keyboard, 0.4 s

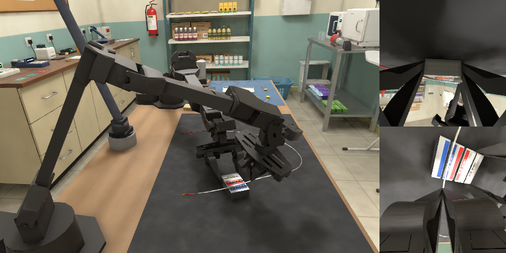R 148 406 556, -5 95 31, -54 -28 79, 0. L 92 435 596, 19 64 -74, 97 -1 24, 50. Camera 450, -2 42 91, 100 4 0

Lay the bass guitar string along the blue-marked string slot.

R> a4 f8 q3 l1 L> x10
